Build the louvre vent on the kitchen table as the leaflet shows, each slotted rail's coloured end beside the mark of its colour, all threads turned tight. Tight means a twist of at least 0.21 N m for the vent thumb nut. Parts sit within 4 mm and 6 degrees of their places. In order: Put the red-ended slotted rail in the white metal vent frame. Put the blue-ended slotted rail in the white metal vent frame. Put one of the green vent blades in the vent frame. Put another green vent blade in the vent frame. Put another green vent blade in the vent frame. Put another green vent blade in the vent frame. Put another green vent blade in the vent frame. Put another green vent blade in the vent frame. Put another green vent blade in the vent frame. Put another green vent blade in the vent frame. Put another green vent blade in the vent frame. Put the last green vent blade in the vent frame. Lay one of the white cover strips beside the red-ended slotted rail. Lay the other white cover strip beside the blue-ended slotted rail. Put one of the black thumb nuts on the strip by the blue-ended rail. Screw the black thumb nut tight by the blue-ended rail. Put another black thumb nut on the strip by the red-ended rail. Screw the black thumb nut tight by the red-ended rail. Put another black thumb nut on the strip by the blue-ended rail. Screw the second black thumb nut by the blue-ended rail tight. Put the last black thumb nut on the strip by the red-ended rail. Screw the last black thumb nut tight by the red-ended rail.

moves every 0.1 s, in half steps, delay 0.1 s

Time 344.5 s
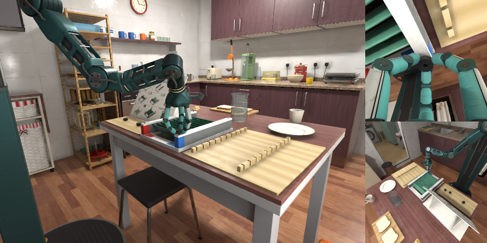C515 R496556436500600500472500404024t500479652i517510652m483510652e429507436

R498500501500616500500t500510496i490494495m512493495
R498498501499616498500t500507497i492496496m509495496
R498498501499616498500t500502499i497499499m503498498
R501498502499600498500t500499500i501500500m499500500
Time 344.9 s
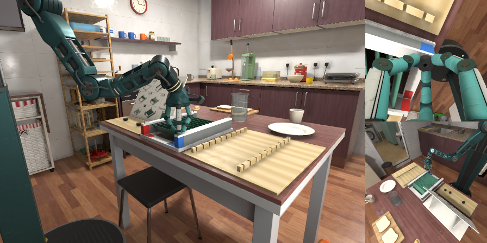C515 R496556437499600500411499454022t500479652i516509652m484509652e419515441

R501498502499526498500t500498500i501501500m499501500
R500500500499442498500t500498500i502501500m499501500
R500500500500396500500
R502500499500384500500
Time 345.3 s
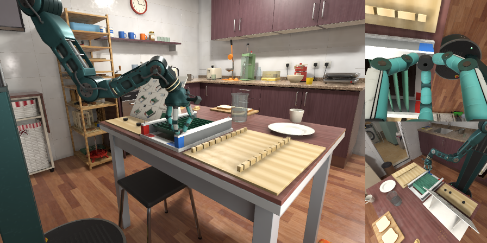C515 R495556437500600499410500456027t500477652i518511652m482511653e417516443

R502500499501384502500
R500500500503384500500t500502500i498499500m503498500
R501498502503384500500t500505500i496498500m505497500
R500498500503400500500
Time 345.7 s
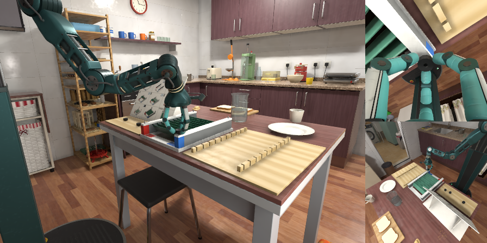C515 R496556437500600500470500405026t500477652i518511652m482510653e426510437

R500498500500474500500t500501500i499500500m502499499
R500500500500558500500t500503498i495497497m506496496
R500500500500606500500t500507496i491495495m511494494
R498500501500616500500t500509496i489494494m513492493
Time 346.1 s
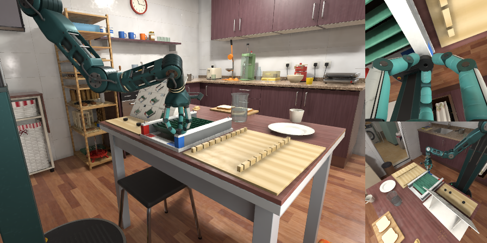C515 R496556436500600500472500404024t500479652i517510652m483510653e429507436

R501500502500616500500
R501498502500616500500t500506497i492496496m509495495
R500498500499614498500t500502499i498499499m503498499
R500498500499608498500t500499500i501500500m499500500
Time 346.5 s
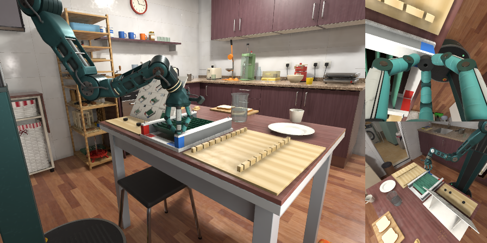C515 R496556437499600500411499455022t500479652i517510652m484509652e419515441

R501498502499570498500t500498500i502501500m499501500
R501498502499528498500t500498500i502501500m499501500
R500500500
R499502498500500500500t500501500
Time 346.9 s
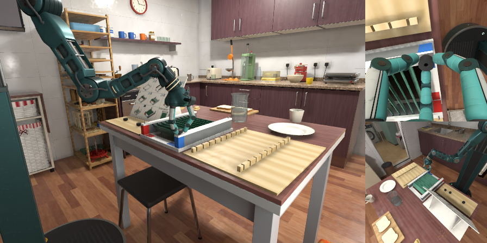C515 R496556437500600500400500494028t500477652i519511652m481511653e416517445

R500502500500492500500t500501500m500500499
R498502501500456503500
R497500500500414503500
R499500498500390500500m499501500
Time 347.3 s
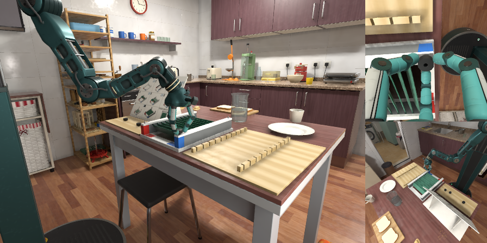C515 R496556437499600499403499475027t500478652i519511652m481511652e416517444

R502500499502384499500
R502500499502384499500
R502498499503384500500t500499500i499499500m502499500
R500498500501384502500i497498500m504498500
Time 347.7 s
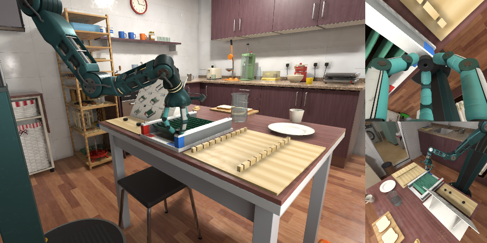C515 R496556437500600499452500412028t500477652i519511652m481511652e423512438

R503498500500400500500
R501500502500474500500i499500500m504498500
R501500502500558500500t500501500i498499499m502499499
R498500501500606500500t500505498i494497497m507496496
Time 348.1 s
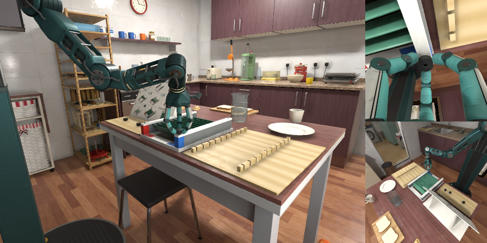C515 R496556436500600499491499400026t500476652i518510652m483510653e432505436

R498500501502616499500t500508497i490494495m511494494
R500500503500616500500t500509497i489494495m512493494
R501500502500616500500t500506498i492496497m508495496
R501500502499616498500t500501499i498499499m502499499
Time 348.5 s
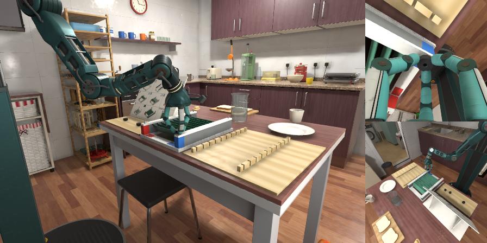C515 R496556436499600500422499437022t500479652i516509651m484509652e421513439

R501498502498602497500t500498500i501501500m499500500
R501498502498526497500t500498500i502501500m499501500
R503500500499442498500
R502502499500396500500
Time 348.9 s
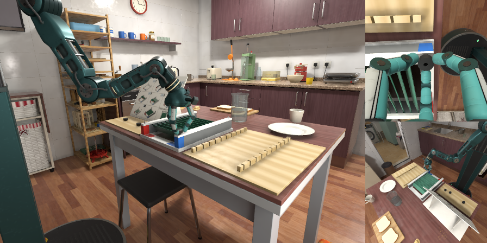C515 R496556437500600500403500474027t500477652i519511652m483510652e416517444

R502500499500386500500t500501500
R502498499500384500500
R502498499502384499500t500501501i499499501m502499501
R500498500503384500500t500503501i497498501m500500501
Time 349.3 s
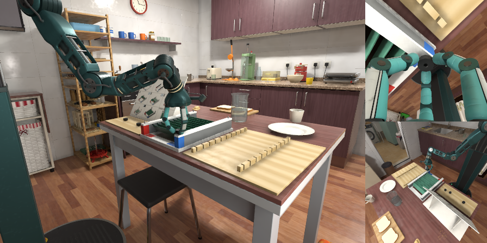C515 R496556437500600499451499413027t500477652i519511652m482511652e423512439

R500500500501398502500t500504501
R500500500501474502500t500505500i500500499m499500499
R500500500500558500500t500503498i495497497m507496497
R497500500500606500500t500506496i491495495m512493494
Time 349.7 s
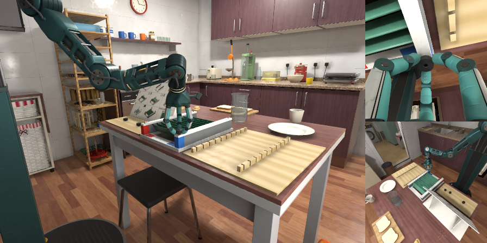C515 R496556437500600500491500400025t500480653i518510653m481511653e432505436

R499498498500616500500t500509495i487493494m514492494
R500498500500616500500
R500498500499616498500t500507497i491495496m508495496
R500498500499616498500t500502499i498499499m503498499
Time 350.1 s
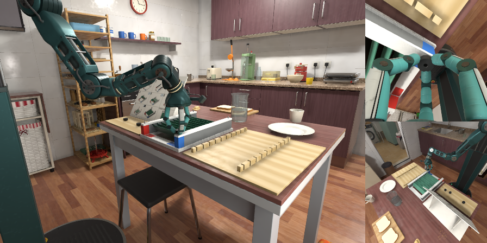C515 R496556437499600500422499437022t500480652i516510652m484509652e421513439

R500498500499600498500t500499500i501501500m499500500
R500498500499524498500t500498500i502501500
R500500500500442500500t500498500i502501500m499501499
R500500500500396500500
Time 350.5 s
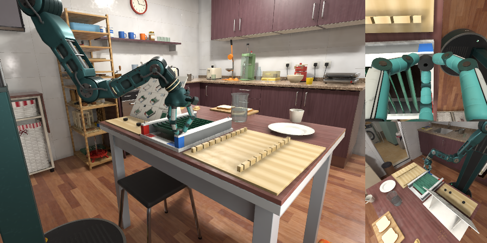C515 R496556437500600500404500474026t500478652i518511652m482510653e416517444

R502500499500386500500t500499500
R500500500500382500500
R501500502503382500500t500502500i498499500m502499500
R500500503503382500500t500505500i496498500m499500500
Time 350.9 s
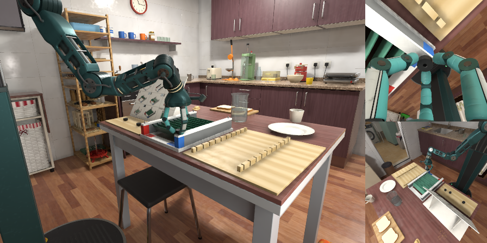C515 R496556436500600499451499413028t500476652i519511652m481511652e423512439

R500498500501398502500
R500498500501474502500t500501500i499500500m500500501
R500500500501558502500t500503498i496498498m505497498
R497500500500606500500t500507497i492495496m510494496
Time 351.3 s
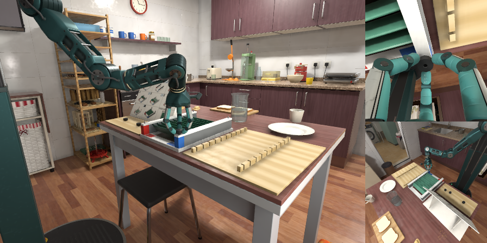C515 R496556437500600500491500400026t500479653i517510653m481511653e432505436

R497498500500616500500t500509496i490494494m512493494
R498498501500616500500i490494495
R498500501500616500500t500507497i492495496m507496496
R498498501499616498500t500502499i498499499m502499499
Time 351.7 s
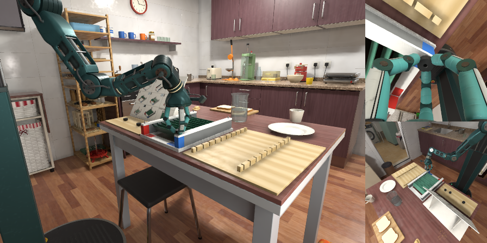C515 R496556436499600500422499437022t500480652i516509652m483510652e421513439

R498498501498600497500t500499500i501500500m499500500
R500498503499526498500t500498500i502501500m499501500
R500498500499444498500t500498500i502501500m498501500
R502500499500396500500
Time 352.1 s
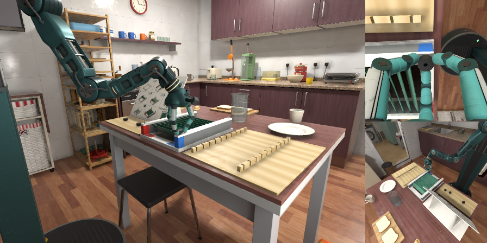C515 R496556437499600500404499474026t500478652i518511652m482510652e416517444

R502500499500386500500
R502500499500384500500
R500500500502384499500t500502500i499499500m502499500
R501498502503384500500t500505500i497498500m503498500
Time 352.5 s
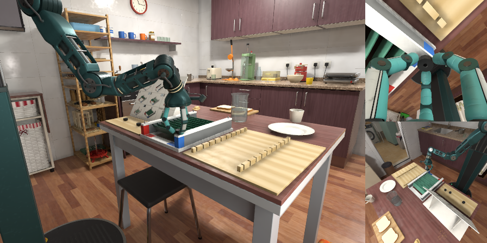C515 R496556436500600499451499413028t500477652i519511652m480511652e423512439

R500498500501398502500
R502498499500476500500t500500501i501500500m504498500
R500500500500558500500t500503499i497498499m503498499
R498500501500606500500t500506497i493496497m507496497
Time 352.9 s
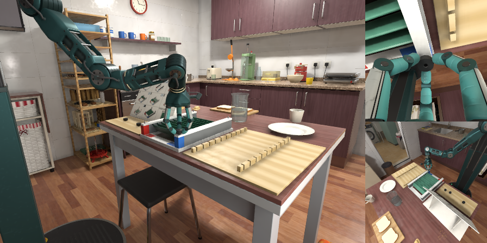C515 R496556436500600500491500400025t500478653i518510652m482510653e432505436

R498500501500616500500t500510495i489494494m510494494
R500500500500616500500t500510495i489493494m511494494
R500500500499616498500t500507497i492495496m508496496
R500498500499616498500t500502499i498499499m502499499
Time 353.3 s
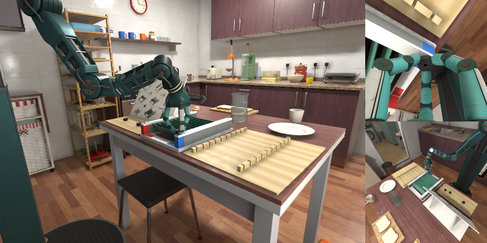C515 R496556437499600500422499437022t500480652i517510652m484509652e421513439

R500498500499600498500t500499501i501501501m499500501
R500498500499524498500t500498500i502501500m499501500
R500500500499442498500t500498500i502501500m498501500
R500500500500396500500t500498500i502501500
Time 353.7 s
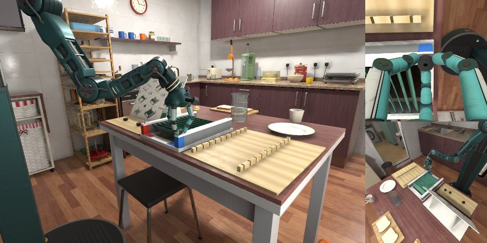C515 R496556437500600500404500474026t500478653i518511652m482510652e416517444

R502500499500386500500
R502500499502384499500
R501500502503384500500t500504499i498499500m502499500
R501498502501384502500t500506499i496498500m504498500
